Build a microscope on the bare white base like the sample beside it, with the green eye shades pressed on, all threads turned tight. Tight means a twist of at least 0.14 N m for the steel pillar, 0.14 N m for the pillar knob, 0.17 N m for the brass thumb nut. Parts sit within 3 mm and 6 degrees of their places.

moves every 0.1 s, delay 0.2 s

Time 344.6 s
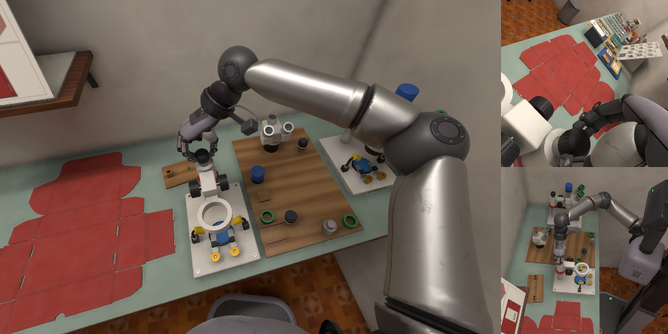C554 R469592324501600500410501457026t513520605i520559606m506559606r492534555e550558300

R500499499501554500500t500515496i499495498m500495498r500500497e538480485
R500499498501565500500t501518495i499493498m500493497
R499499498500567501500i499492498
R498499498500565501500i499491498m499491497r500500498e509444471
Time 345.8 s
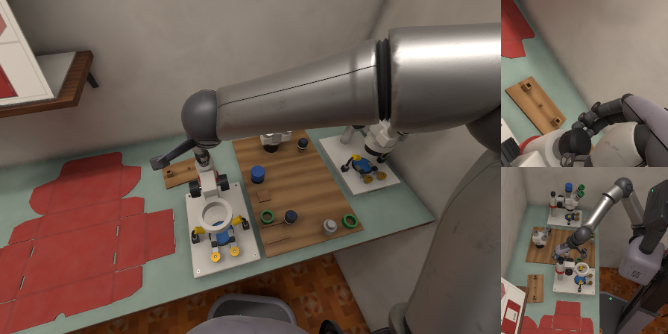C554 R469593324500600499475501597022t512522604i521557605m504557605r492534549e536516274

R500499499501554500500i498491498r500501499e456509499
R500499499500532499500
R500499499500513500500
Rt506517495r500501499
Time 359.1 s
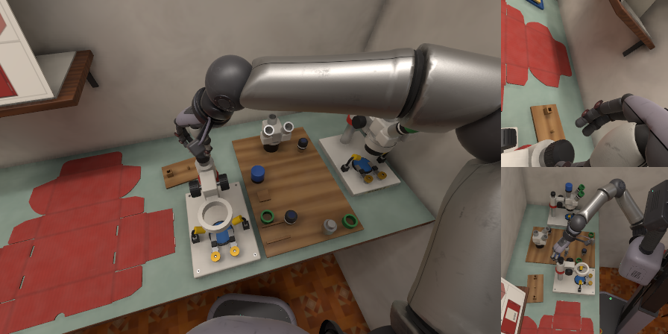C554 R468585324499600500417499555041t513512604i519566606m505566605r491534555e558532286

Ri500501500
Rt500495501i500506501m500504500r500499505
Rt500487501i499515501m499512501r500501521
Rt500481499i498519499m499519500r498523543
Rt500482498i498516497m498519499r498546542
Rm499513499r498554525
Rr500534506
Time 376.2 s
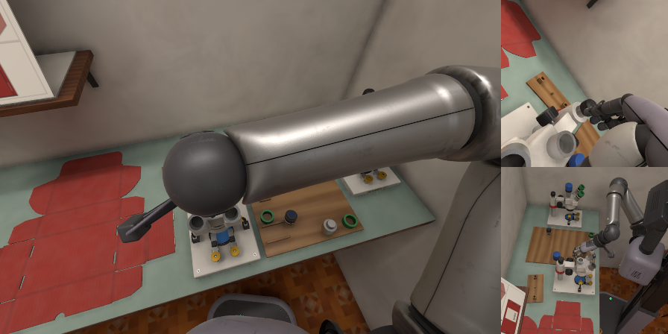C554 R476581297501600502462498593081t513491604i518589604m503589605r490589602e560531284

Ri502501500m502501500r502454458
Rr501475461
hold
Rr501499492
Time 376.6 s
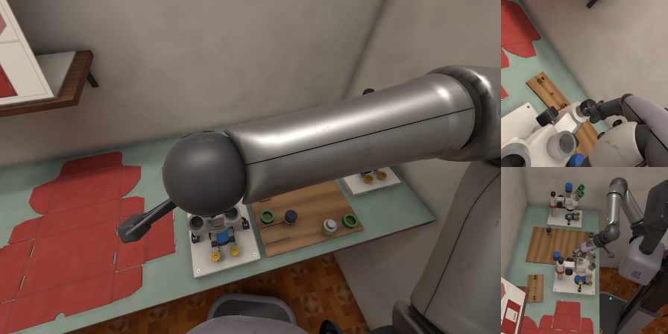C554 R476581297501600502462498593081t513490603i520588605m505589605r491536573e560531284

Rr500500495
R501496502500498500500t500511501i500490501m500491500
R505489504500493500500i500486501m500488500
R513485508500487500500t500513500i500487500m500488500r500500499
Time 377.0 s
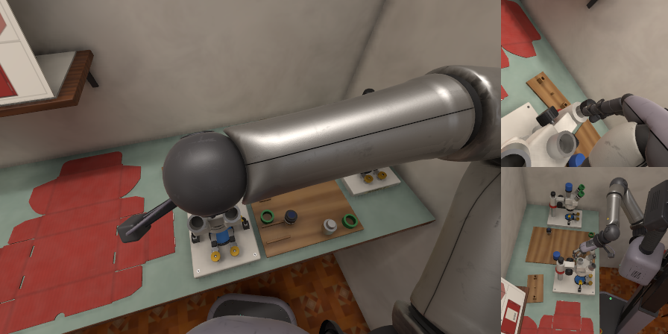C554 R476581297501600502462498592081t513490603i520589604m506589605r492533558e561532284

R523486513500482500500t500511500i500490500m500488500
R531492516500479500500i500498500m500496500r500500499e545531493
R535499517500477500500t500504500i500497500m500498500
R537504516499477500500t500506500i500498500m500498500
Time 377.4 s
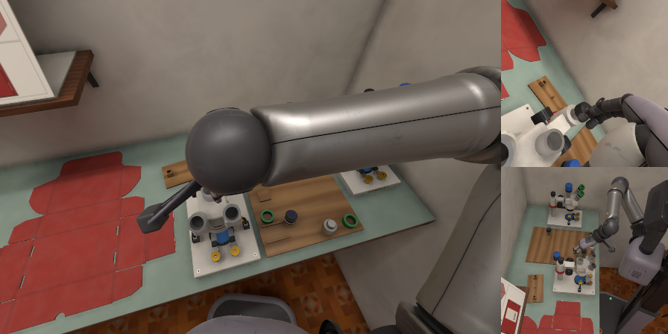C554 R480577299501600502451499587058t513504604i520574605m506576605r491533556e568534283

R538508514500477500500t501516498i499492499m500492499r500500498
R538510512500477500500t500504500i500498500m500498500r500501500
R538512510500477500500t500496500i500501500m500499500r500500501
R537513508500476499500r500500501
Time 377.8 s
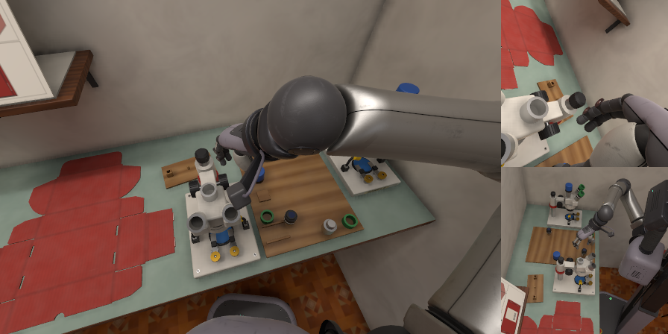C554 R494578305500600502427499569039t513516604i520568605m506569605r491534554e586550277

R537515506500476499500e526531478
R537516504500476499500e521528479
R537517502500477500500e518525478
R536518501500477500500e516522478
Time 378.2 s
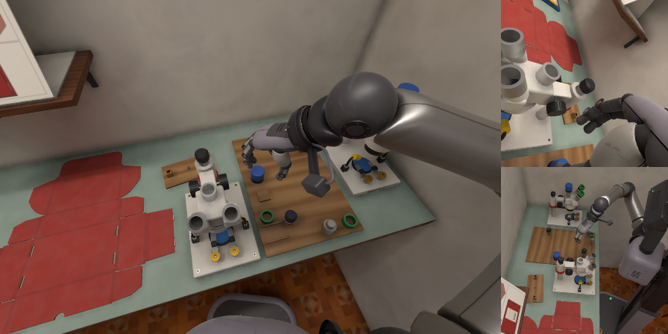C554 R507583308499600501411499546048t513509604i520570605m506570605r491534555e596560270

R535519499500477500500
R535520498500476499500
R535521496500476499500
R534522494500476499500
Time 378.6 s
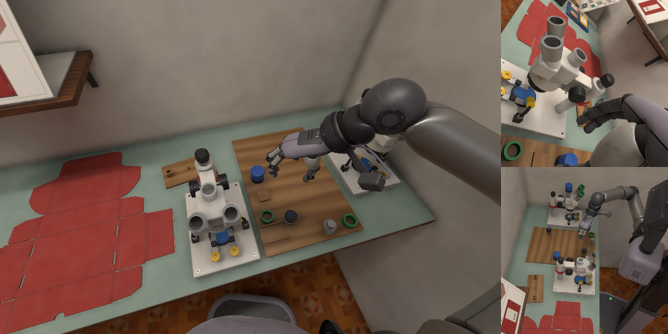C554 R520589308499600501402499520048t513509604i520570605m506570605r491534555e600567262

R533523493500477499500
R531524492500477499500
R530526491500477499500
R528528490500476500500
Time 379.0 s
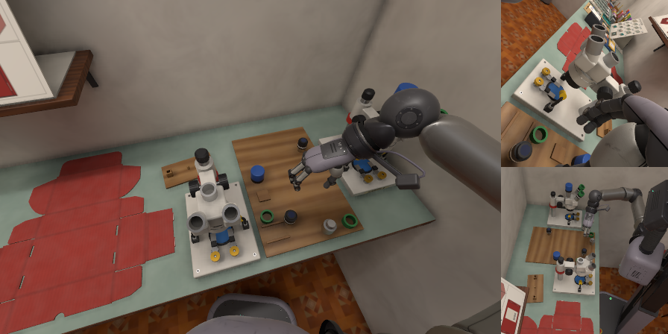C554 R532597307499600500400499493048t513509604i520570605m506570605r491534555e603570257

R527529490500476500500
R524531490500477500500
R521532490500477499500
R518535490500477499500
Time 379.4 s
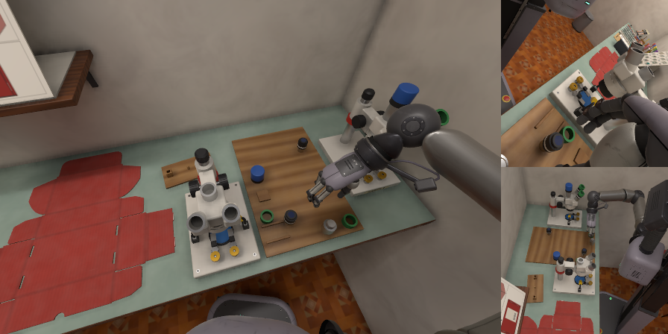C554 R542607304499600500406499466048t513509604i520570605m506570605r491534555e604573254

R514536492500477499500
R510534494500479499500
R505529496500483499500
R502520498500488499500e498509505
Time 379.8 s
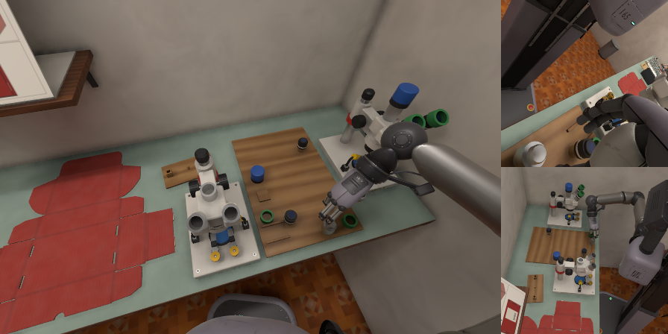C554 R548619301500600500419500442048t513509604i520570605m506570605r491534555e604575255

hold
hold
hold
R499499500500500500500
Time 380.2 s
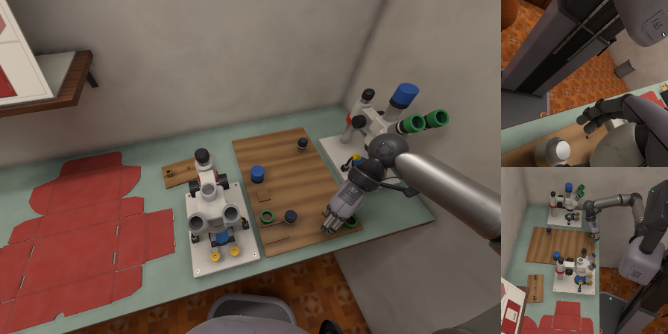C554 R549626300500600500427500432048t513509604i520570605m506570605r491534555e603578256

hold
R498502500
R498514501
R497526502
R498529502
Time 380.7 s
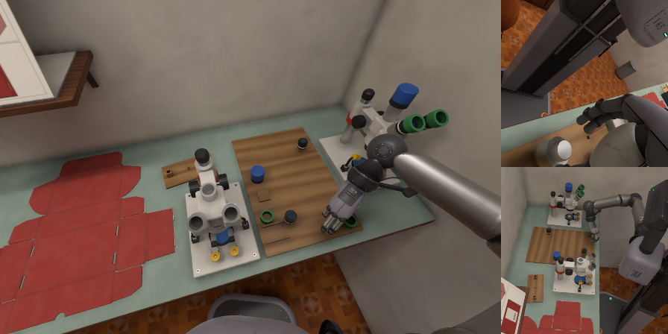C554 R549627300500600500427500431048t513509604i520570605m506570605r491534555e603578257

R498524501
R499515500
hold
hold
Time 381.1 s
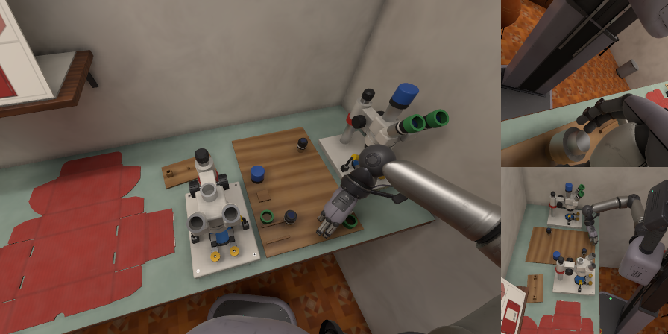C554 R549636301500600500427500431048t513509604i520570605m506570605r491534555e602580258

Rt500505500i500496500m500496500
Rt500506500i500495500m500495500
Ri500495500
Rt500504500i500495500m500495500
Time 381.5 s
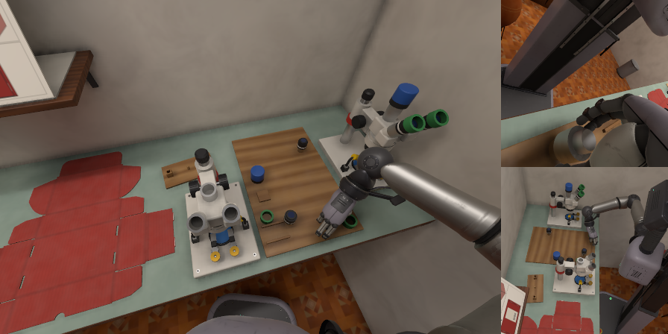C554 R549636301500600500427500431042t513512604i520567605m506567605r491534555e602581258

Rt500504500i500495500m500495500
Ri500495500m500495500
Rt500504500i500495500m500495500
Rt500504500i500495500m500495500
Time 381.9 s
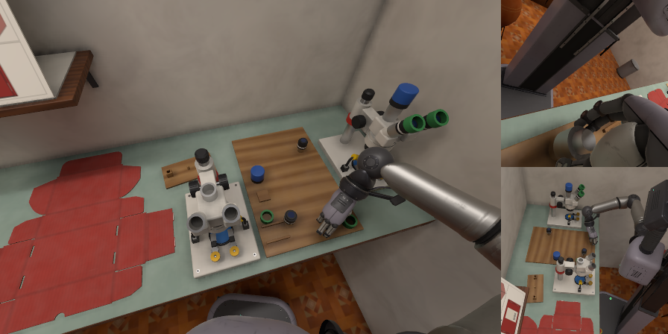C554 R549636301500600500427500431032t513517604i520561605m505561605r491534555e602580258

Rt499500500i500499500m499500500
Rt500506499i499497499m500498499r500500499
Rt501513497i499495498m500495498r500500497
Rt502518495i499492498m500492497
Rt501517496
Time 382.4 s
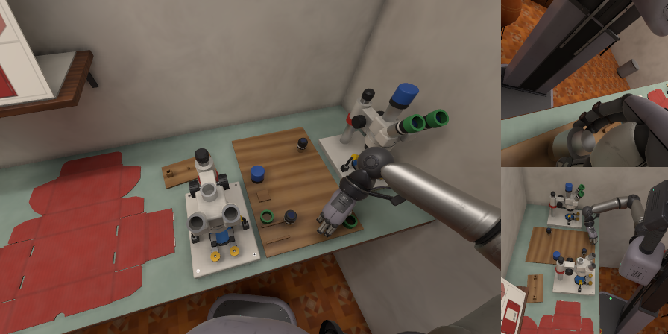C554 R549636301500600500427500431030t513517605i520559605m505560605r491534555e602580258

Ri499491498m500492498r500500498
Rr500500498
Rt501516496r500500498
Rr500500498
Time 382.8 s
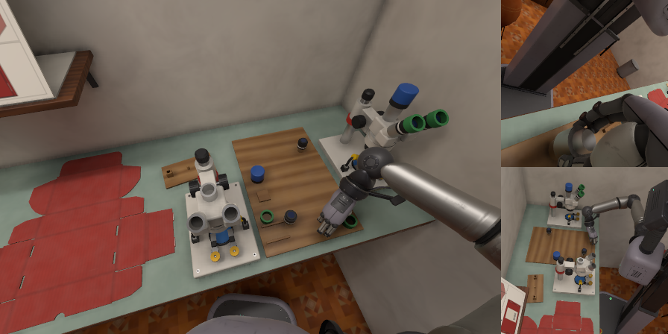C554 R549636301500600500427500431028t513519604i520559605m505559605r491534552e602581258

hold
Rr500501498
R498492500
R498480500
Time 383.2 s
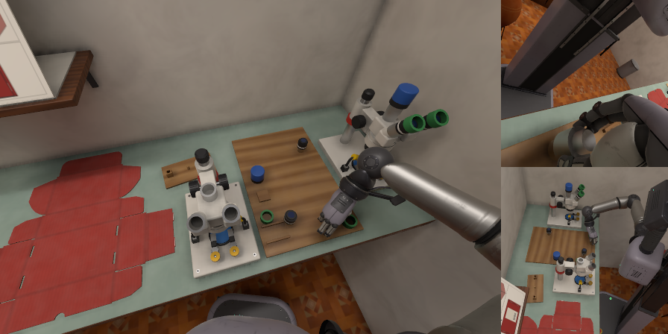C554 R549636301500600500427500431028t513519604i520559605m506559605r491534549e602580258

R492465500r500501498
R483453499
R472446500
R464445499e492488520
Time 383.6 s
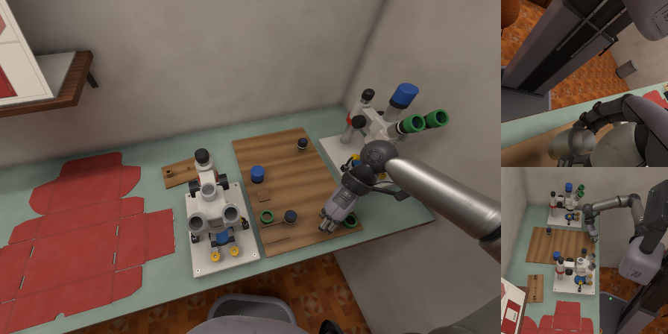C554 R546627301500600500427500432028t513519604i520559605m506559605r491535547e602578259

R459446500501500500500e489489525
R456448499e485488529
R454449500
R452450500
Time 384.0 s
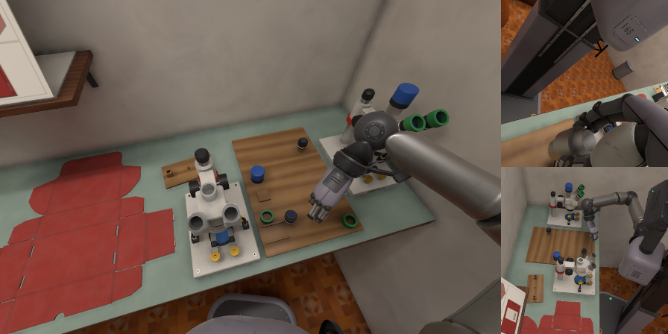C554 R534608301500600501427501431028t513519604i520559605m506559605r491535547e599574266

R451451500
R450453500
R449454499e467478534
R448456499
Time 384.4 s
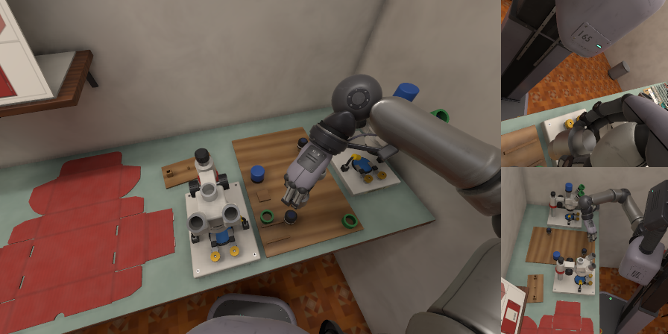C554 R518592301500600501427501431027t513519604i520559605m506559605r491535547e590566278

R446457499500500501500
R445460500501500501500
R443464500
R441471500e451478522
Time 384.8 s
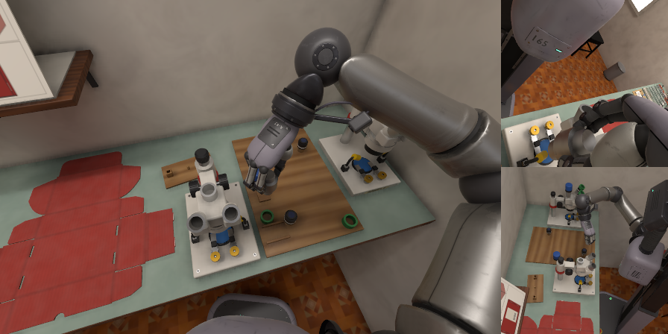C554 R500577300500600501427501431027t513519604i520559605m506559605r491535547e577558288

R446483500e454485519
R454498500
R468513500
R481525500
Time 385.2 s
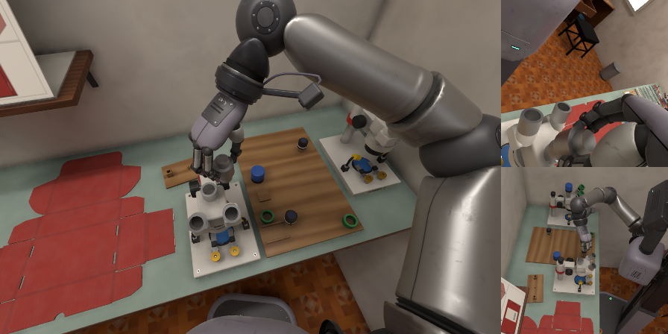C554 R482570301500600502427501431027t513519604i520559605m506559605r491535547e562551295

R490525500
R496516500
hold
hold
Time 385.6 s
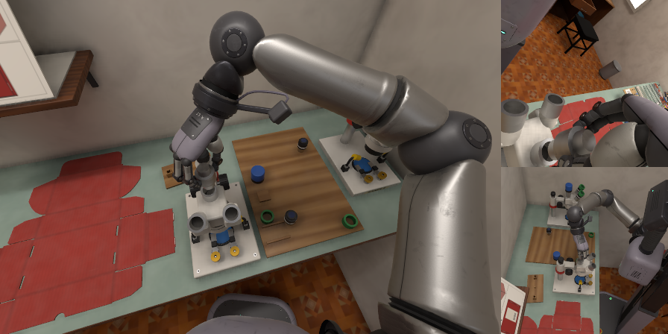C554 R477578301500600502427501431027t513519604i520559605m506559605r491535547e559554297

R499500499
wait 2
R499500499501500501500
R498502498
R498504498
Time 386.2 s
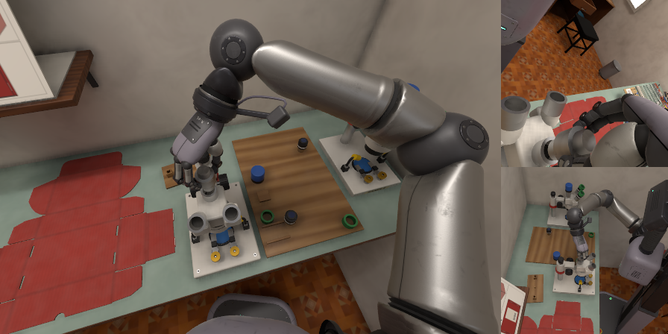C554 R477578301499600502427501431027t513519604i520559605m506559605r491535547e559554297

R499505499
R499506499
R499506499t502516496m499491497r500501500
R499506499
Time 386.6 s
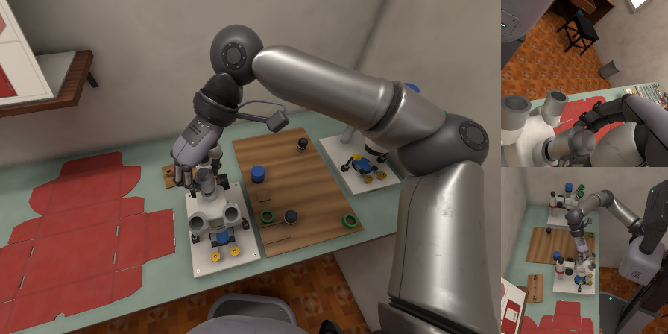C554 R476580301498600503427501431027t513519604i520559605m506559605r491535547e560555297

R499505500
hold
hold
R500500499
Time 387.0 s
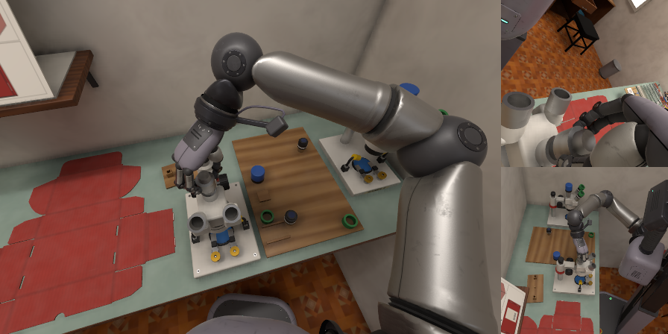C554 R476582301498600503427501431027t514519604i520559605m505558605r491536547e560555297

hold
hold
Rt500516496m500492497
R499502500
R499506500
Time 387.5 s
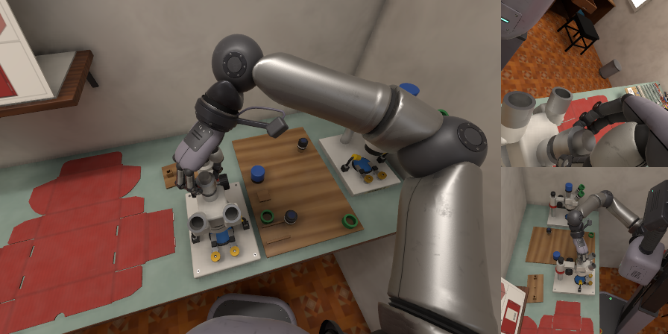C554 R476582301498600503427501431027t514519604i520559605m505558605r491536547e560556297

R499509499
R499509499e501508502
R499507499
hold
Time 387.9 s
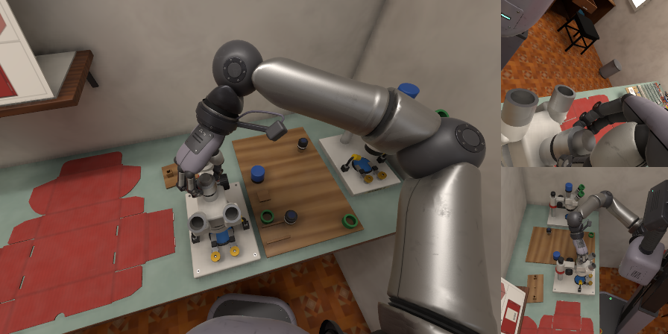C554 R476585301498600503427501431027t514519604i520559605m505558605r491536547e561557297

Rt499516496
hold
hold
Rt500508499i500496500m500496499
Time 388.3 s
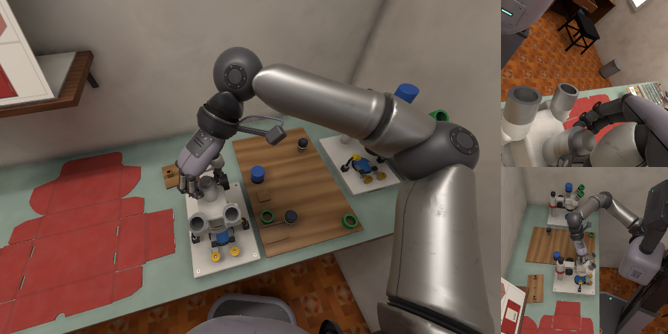C554 R476586301498600503427501431027t513519604i520559605m505558605r491536547e561558298

Rt501500500i500500501m500499500
Rt501499500i500502500m500501500
Rt500498500i500503500m500503500
Rt500497500i500504500m500504500
Rt500494500i500506500m500507500r500499502
Rt500495500r500499504
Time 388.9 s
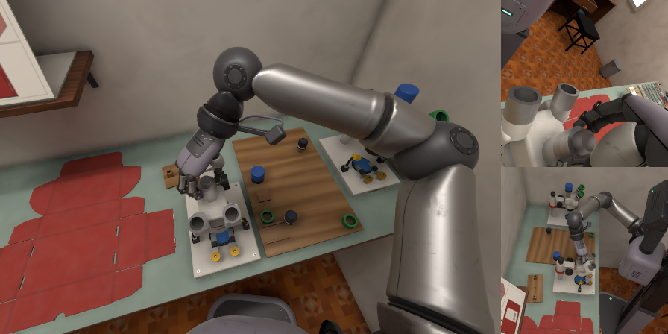C554 R476586301498600503427501431033t513516604i520562606m505561605r491536547e561558297

Rr500499504
Rt499499500r500499505
Rr500499504
Rr500499504
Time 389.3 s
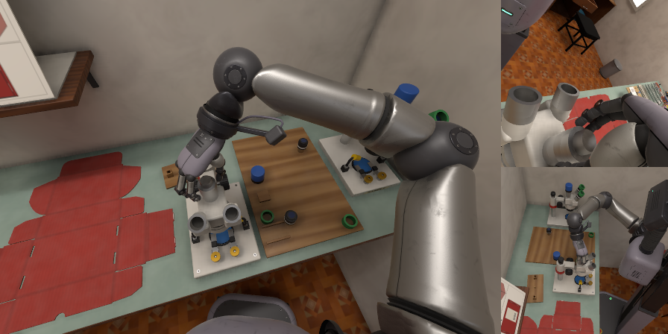C554 R476586301498600503427501431043t513511604i520567606m505567605r491535551e561558298

R499498500
R499493499m501500500
R499485499
R501473499t500492500i500508500m500508500
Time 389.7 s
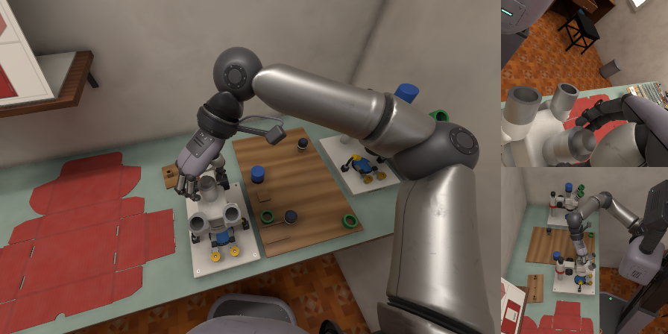C554 R476585301498600503427501431043t513511604i520567606m505567605r491534555e560558297

R503460499
R510457501m500507500
R518464504
R528482511t500499500e514500494
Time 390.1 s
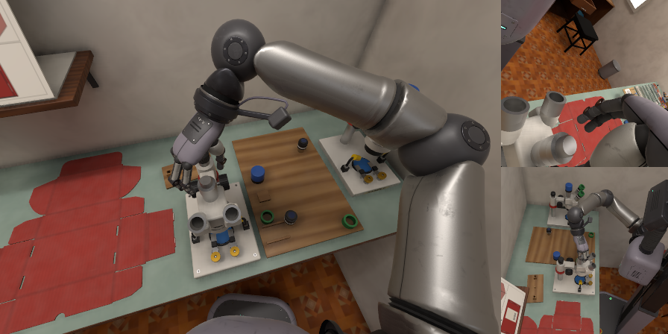C554 R478574301498600503427501431057t512504605i520574606m505574605r491534555e560552296

R537502520499500500500
R540522527
R539535533499500499500
R534545536
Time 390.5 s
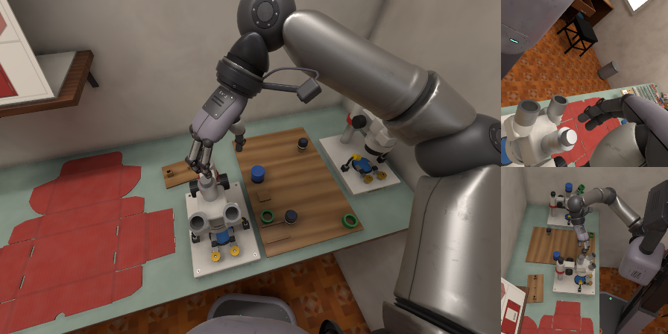C554 R489572307498600502427500431059t512503604i520575606m505575605r491534555e566554294

R528550538
R523553539e505529503
R518554540500500499500
R512555540
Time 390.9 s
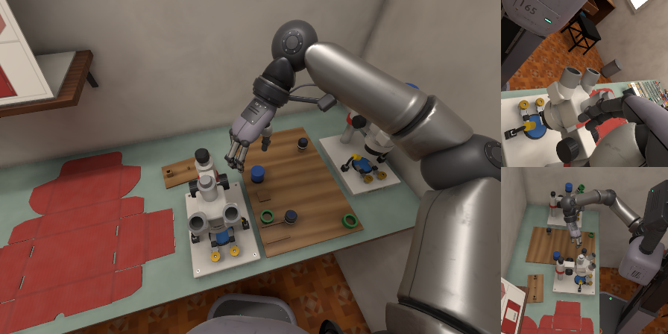C554 R499588320499600501427500431059t512503605i520575606m505575605r491534555e571563294

R508556540
R504557539500500499500
R500558538
R498556533500500499500e471527511
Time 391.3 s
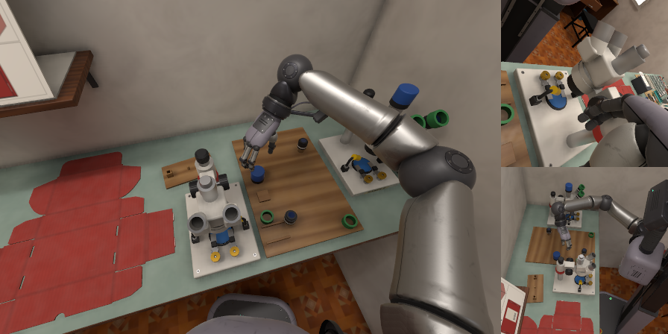C554 R503607334499600500427500431059t512503605i520575606m505575605r491534555e566571297

R496550525
R497538515
R498521507
R499508502
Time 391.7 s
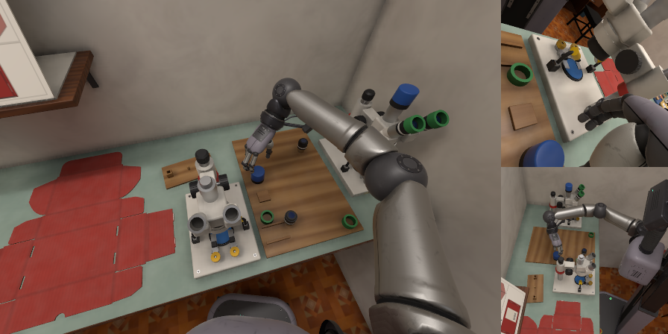C554 R502625343500600500427500431059t512503605i520575606m505575605r491534555e557579300

hold
hold
R499499499
hold
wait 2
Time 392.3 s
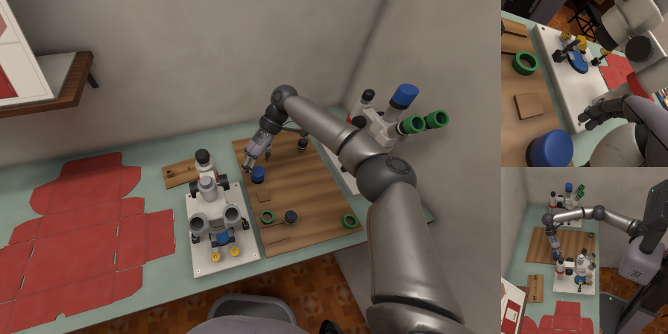C554 R502628344500600500427500431059t512503605i520575606m505575605r491534555e556580300

R499498498
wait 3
R499513499
R498526499
R498531498
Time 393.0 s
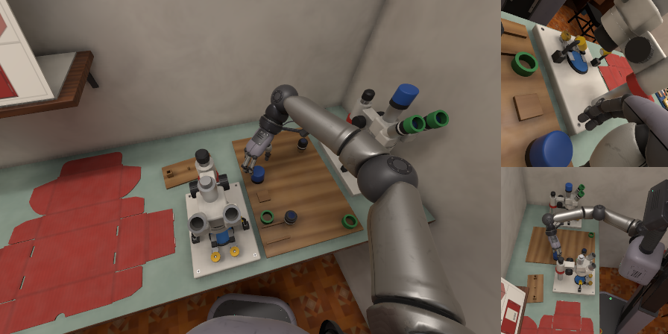C554 R502627344500600500427500431059t512503605i520575606m505575605r491534555e557581300

R498525499
R499515499
hold
hold
